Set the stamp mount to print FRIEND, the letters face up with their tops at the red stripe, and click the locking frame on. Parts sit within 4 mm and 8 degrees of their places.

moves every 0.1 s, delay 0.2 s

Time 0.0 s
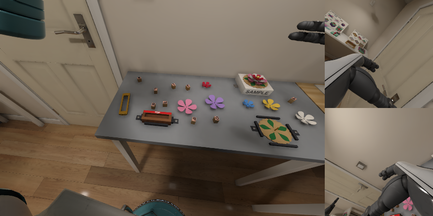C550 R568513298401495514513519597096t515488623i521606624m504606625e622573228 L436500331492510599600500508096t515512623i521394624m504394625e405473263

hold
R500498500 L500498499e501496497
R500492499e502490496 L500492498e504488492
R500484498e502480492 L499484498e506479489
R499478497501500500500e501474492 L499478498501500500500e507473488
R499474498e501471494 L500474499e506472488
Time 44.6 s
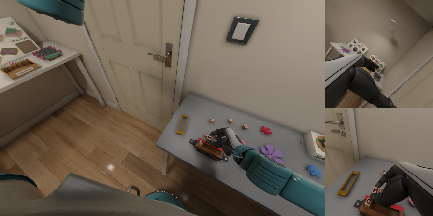C550 R553615303449580532553499585006t515532624i515563625m507545563e624575224 L440501346492510599600500508096t515512623i521394624m504394625e413472272

hold
hold
hold
R500500501
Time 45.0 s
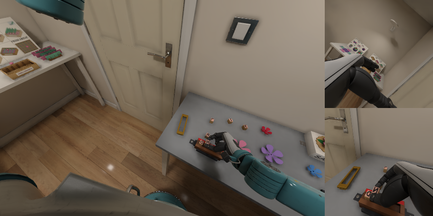C550 R553619301448580531551499586006t515532624i515563625m507545563e624576221 L440501346492510599600500508096t515512623i521394624m504394625e413472272

R500502501
R499505501
R499506500
R499505500
R500505500
R500505500499500501500
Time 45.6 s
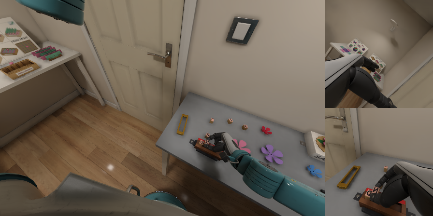C550 R553621302448580531551499586006t515532624i515563625m507545563e623577221 L440501346492510599600500508096t515512623i521394624m504394625e413472272

R500505500
R500505500500500500500
R499505500
R499505501
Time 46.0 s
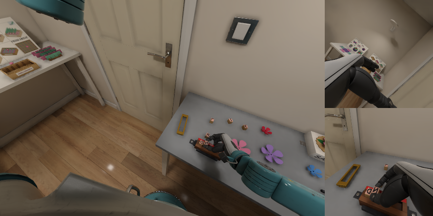C550 R553623302448579531551500586006t515532624i515563625m507545563e623577221 L440501346492510599600500508096t515512623i521394624m504394625e413472272

R498504501
R498503501
hold
hold
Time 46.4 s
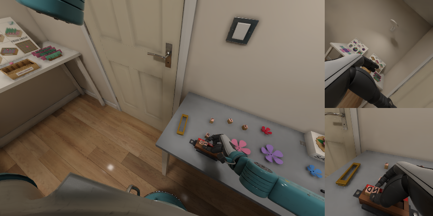C550 R553625302448580531551500586006t515532624i515563625m507545563e622579220 L440501346492510599600500508096t515512623i521394624m504394625e413472272

hold
Rt500507498i501493498
Rt500503499i500497499
Rt500499500i500501500
Rt500499500i500501500
Rt500498500i500502500
R501497500t500498500i500502500
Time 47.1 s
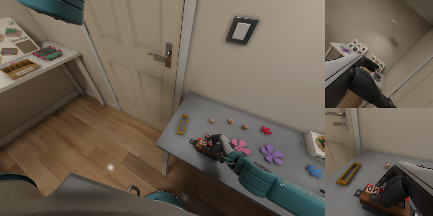C550 R552625302448580531551500586008t515531624i515564625m507545563e622579221 L440501346492510599600500508096t515512623i521394624m504394625e413472272

R503488501t500495500i500504500m500500501
R509480502500502500500t500491500i500507500m500499505
R523481505500510500500m500500506e508487500
R536485508499519500500i500505500m500500506e506490499
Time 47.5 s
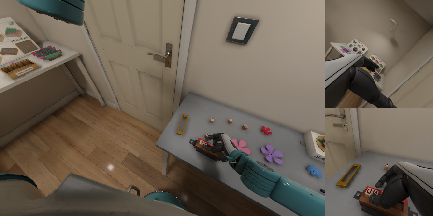C550 R553623302448580531551500586012t515529624i515566625m507545563e622578221 L440501346492510599600500508096t515512623i521394624m504394625e413472272

R541491510499525499500m500500506e501498499
R541497510499528499500m500499505e496505502
R539501510499530499500e493510506
R538502509499530499500e491512509
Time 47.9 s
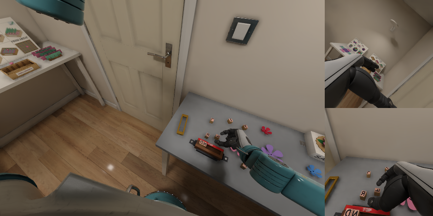C550 R569617306460580544574500568022t515521624i515573625m507544572e625574220 L440501346492510599600500508096t515512623i521394624m504394625e413472272

R537502509499530499500e489513512
R538502510499529500500e489512514
R539503511499529500500e489510515
R540505511499527499500e489508515
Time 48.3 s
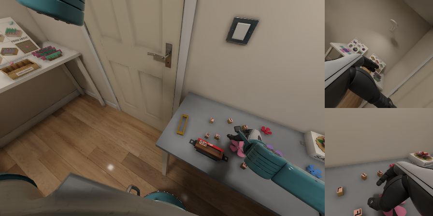C550 R586617311482581556595501530022t515521624i515573625m507543574e622578224 L440501346492510599600500508096t515512623i521394624m504394625e413472272

R536505510500521499500e493504511
R529505508500514500500
R519504505500507500500
R511502503
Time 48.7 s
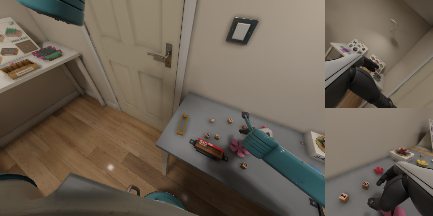C550 R603619315502582558600501495022t515521624i515573625m507543574e618582229 L440501346492510599600500508096t515512623i521394624m504394625e413472272

R505501501
hold
R500500500
hold
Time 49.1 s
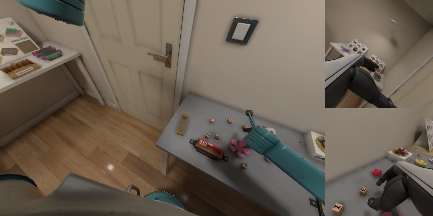C550 R608620316505582558600501491022t515521624i515573625m507543574e618581229 L441501346492510599600500508096t515512623i521394624m504394625e413472272

R501500501t500502500i500498500
R503504505t500501500i500499500
R506508510t501505500i501495500m500500499
R508513515t500502500i500497500m500500501
R508516518500500499500t500503500m499500500
R506517517t499499500m500500501
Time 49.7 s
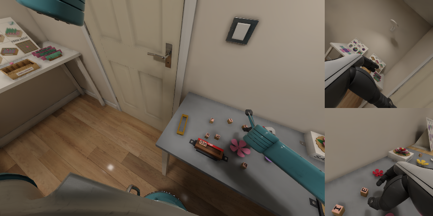C550 R608621318505582558600501491021t515522624i515572625m507543574e617582230 L440501346492510599600500508096t515512623i521394624m504394625e413472272

R505515514t500502500i500498500
R503511510t500499500i500500501
R501508506t500503500i500498500
R500504503t500499500i500501500
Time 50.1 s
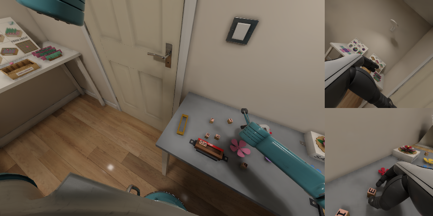C550 R612629325505582557600500491017t515524624i515569625m506543574e614584234 L441501346492510599600500508096t515512623i521394624m504394625e413472272

R500501501
hold
hold
Rt500502500i499498500
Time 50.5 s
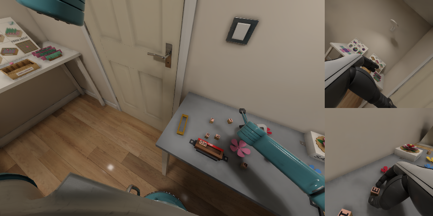C550 R612631327505582558600500491017t515524624i516570625m507543574e613585236 L440501346492510599600500508096t515512623i521394624m504394625e413472272

Rt500504500i499496500
Ri500496500
Rt500504500i500495500
Rt500503500i500495500
Rt500503500i500495500
Rt500503500i501495500
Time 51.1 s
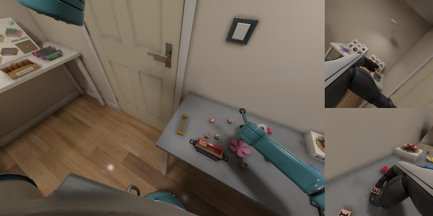C550 R612631327505582558600500491011t515528624i515566625m507543574e613585236 L440501346492510599600500508096t515512623i521394624m504394625e413472272

Rt500503500i501495500
Rt500503500i501495500
Rt500501500i500498499
Rt500505499i500495498m500500498
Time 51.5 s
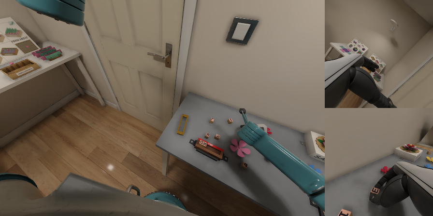C550 R612631327505582558600500491006t515531624i516561626m507543574e613585236 L440501346492510599600500508096t515512623i521394624m504394625e413472272

Rt501509497i501491496m500500497
R500498500t501510497m500500497
R500488500500497500500t501510497i502490497m500500497e508492499
R500475500500493500500m500500497
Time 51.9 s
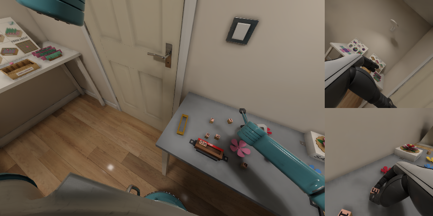C550 R612631327505582558600500491005t515531624i516559625m507543573e613585236 L440501346492510599600500508096t515512623i521394624m504394625e413472272

R500462498500485500500m500500497
R498454498500477500500m500500497
R496452497499471500500
R494455495499469500500t501510497m500500497e529460476
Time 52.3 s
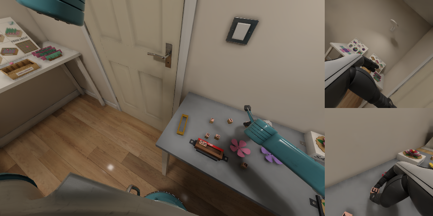C550 R612621327499582558600500503004t515532624i516558625m507543569e618579233 L440501346492510599600500508096t515512623i521394624m504394625e413472272

R490458494500469501500e525459475
R487461493500468501500m500500497
R484465491500468501500
R482469489500468501500
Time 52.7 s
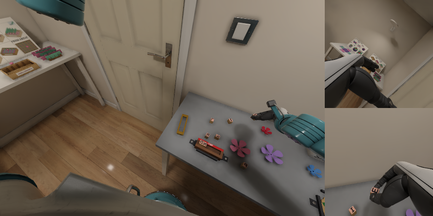C550 R608602325475582551589500545004t515532624i516558625m507544566e630564223 L440501346492510599600500508096t515512623i521394624m504394625e413472272

R479474488500468500500m500501498
R476478488500468500500
R473484486500468501500
R471489485500468501500
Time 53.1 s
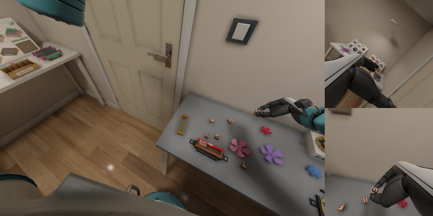C550 R599588320454582534559500581004t515532624i516558625m507544564e635551215 L441501346492510599600500508096t515512623i521394624m504394625e413472272

R470495485500468501500
R469501485500468501500
R468507485500468501500
R468513485500468500500
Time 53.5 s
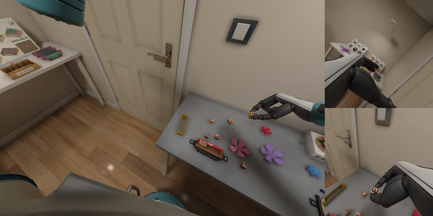C550 R587583312444582509516500599004t515532624i516558625m507545563e635549215 L441501346492510599600500508096t515512623i521394624m504394625e413472272

R470519485500468500500
R472524486500469500500
R474530488500469500500
R477536489500469500500
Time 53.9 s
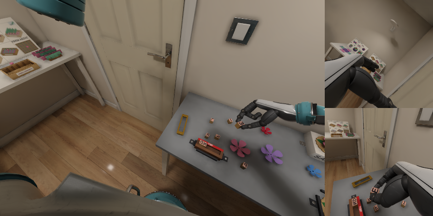C550 R575587306444582486475500597004t515532624i516558625m507545563e633555223 L441501346492510599600500508096t515512623i521394624m504394625e413472272

R481542492500469500500
R485545494500470499500e478521533
R490541497500476499500
R495535499500483500500
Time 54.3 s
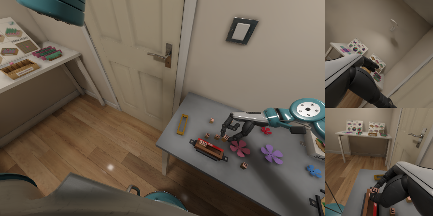C550 R564603299458581460430499572004t515532624i516558625m507545563e626566236 L441501346492510599600500508096t515512623i521394624m504394625e413472272

R498524499500491500500
R500514499
R500506500
R500502500
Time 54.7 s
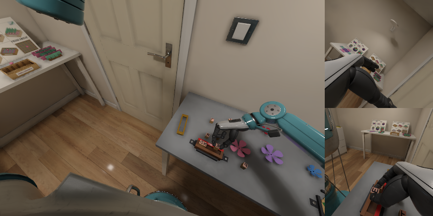C550 R561618298470581450414499550004t515532624i516558625m507545563e618572245 L440501346492510599600500508096t515512623i521394624m504394625e413472272

hold
hold
R500501500
R500503501501502499500
R500504501501503499500t502510497i501491497
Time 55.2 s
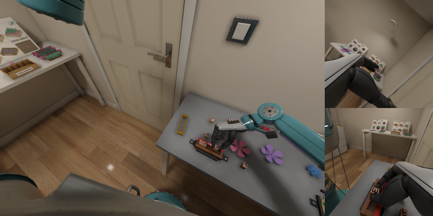C550 R561619298471581450414500550004t515532624i516558625m507545563e618573245 L440501346492510599600500508096t515512623i521394624m504394625e413472272

R500504500500503499500
R500505501500502499500
R500505501500501499500
R500505500
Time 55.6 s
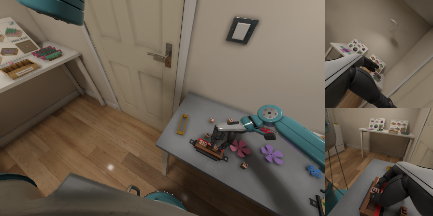C550 R561621298470582451416501554004t516532624i516558625m507545563e618573244 L440501346492510599600500508096t515512623i521394624m504394625e413472272

R500505500
R500505500
R500505500
R500505500
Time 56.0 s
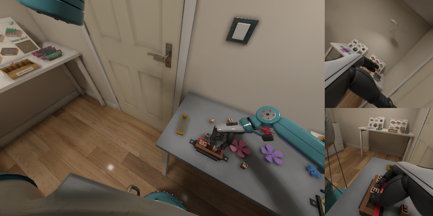C550 R561623298470582452416501554004t516532624i516558625m507545563e618574244 L440501346492510599600500508096t515512623i521394624m504394625e413472272

R500504500
R500503500
hold
hold
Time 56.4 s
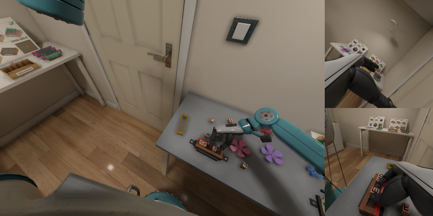C550 R561625298470582452416501554004t516532624i516558625m507545563e617575244 L440501346492510599600500508096t515512623i521394624m504394625e413472272

hold
Rt501505499i501495499
Rt500501500i500499500
Rt500499500i500501500
Rt500498500i500501500
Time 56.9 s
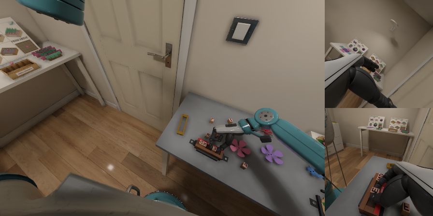C550 R561626298470582452416501554004t516532624i516559626m507545563e617575244 L440501346492510599600500508096t515512623i521394624m504394625e413472272

Rt500498500i500502500
R500498500t500497500i499503500
R502489502t500495500i499507500m500499504
R507481505500502500500t499496500
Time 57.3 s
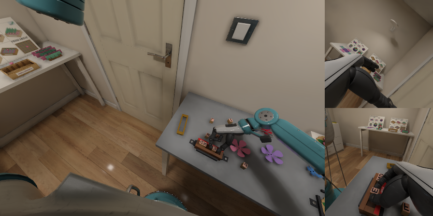C550 R561625298470582452416501554008t516530624i516561626m507545563e617575244 L440501346492510599600500508096t515512623i521394624m504394625e413472272

R519480514500508500500m500499508
R531484522500516501500
R538490527500522501500
R540497528500525500500m499501503e509491492
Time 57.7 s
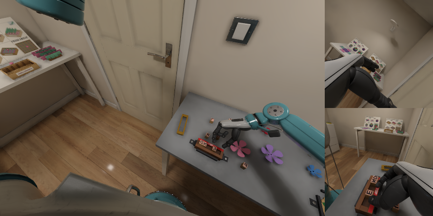C550 R565619301468582453419501558014t515526624i515567626m507543567e619572243 L440501346492510599600500508096t515512623i521394624m504394625e413472272

R539500527500526500500m499500502
R538500526500527501500m500500502
R538502526500527501500m500500502
R538503526500526500500
